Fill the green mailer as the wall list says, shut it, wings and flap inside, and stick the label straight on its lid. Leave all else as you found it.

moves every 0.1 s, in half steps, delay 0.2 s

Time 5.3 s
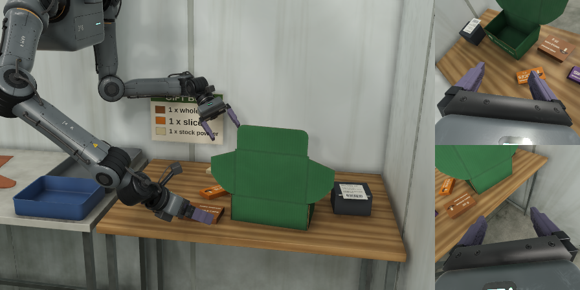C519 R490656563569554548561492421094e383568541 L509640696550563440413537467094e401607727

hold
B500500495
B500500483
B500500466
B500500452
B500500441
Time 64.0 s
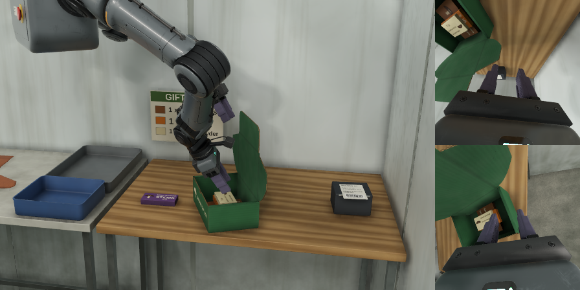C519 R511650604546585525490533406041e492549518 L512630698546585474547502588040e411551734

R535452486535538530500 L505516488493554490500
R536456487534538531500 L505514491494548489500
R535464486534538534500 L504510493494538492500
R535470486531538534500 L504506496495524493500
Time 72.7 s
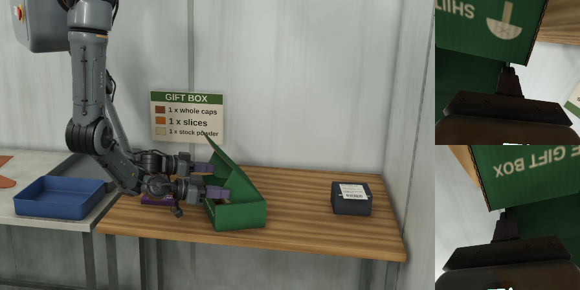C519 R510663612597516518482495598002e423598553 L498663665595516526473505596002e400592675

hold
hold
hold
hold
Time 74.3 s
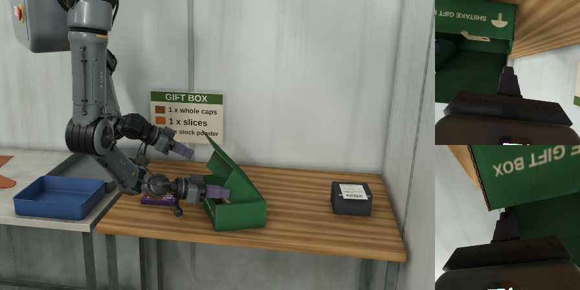C519 R510663612597516518482496598002e423598552 L478645659584554512492491599000e397577719

L503434440516544518500
L508446447516542515500
L512454454513542512500e476504508
L517462458510542512500
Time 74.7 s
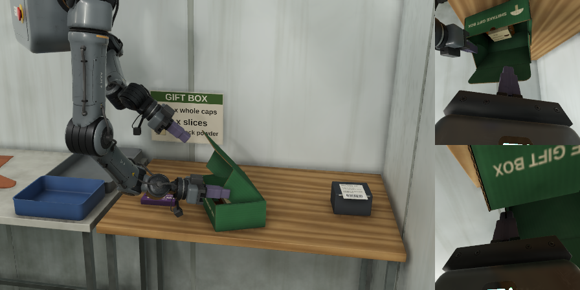C519 R510663612597516518482496598002e423598552 L477629645575566493527479594000e400568727

L521470462510542512500
L532472462510548510500
L540480463510554510500e564482478
L548490468510556510500e578466480
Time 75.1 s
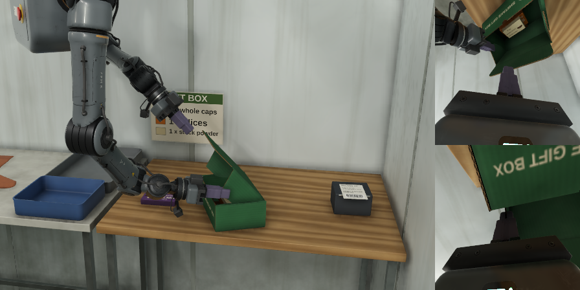C519 R510663612597516518482496598002e423598552 L482621636564573477557474578000e401571724

L557500474507556507500
L560510479506554505500
L557516485503550503500
L545512490501538501500
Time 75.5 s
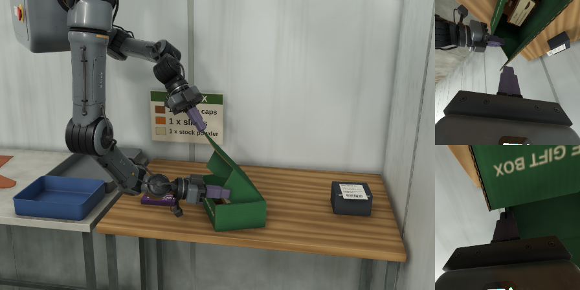C519 R510663612597516518482496598002e423598552 L493619629546578458585474545000e417563719

L530510495500524500500
L515506498
L503502500500502500500
hold
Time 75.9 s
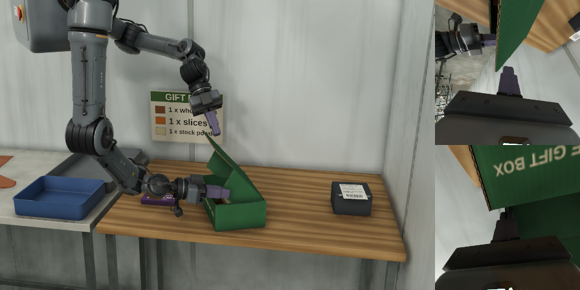C519 R510663612597516518482496598002e423598552 L502622628534579448594474522000e425560714

L500500500
L497502500
L489512498501500501500
L480524495
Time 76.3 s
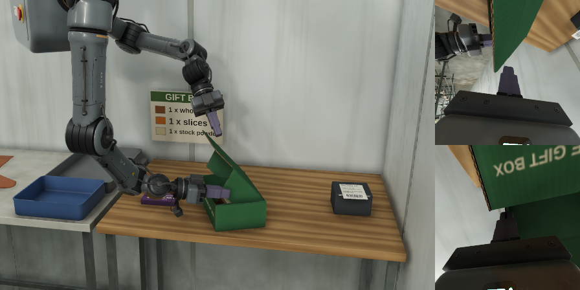C519 R510663612597516518482496598002e423598552 L502622627534579448594474522000e425560714

L473530494
L472530495
L473534494
L476538494
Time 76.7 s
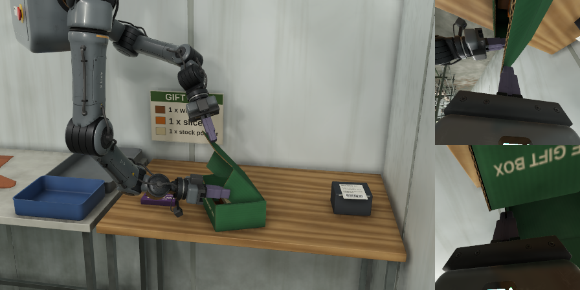C519 R510663612597516518482496598002e423598552 L497628626533579449594474522000e421563715

L480542495
L484544496
L490546499
L497546500
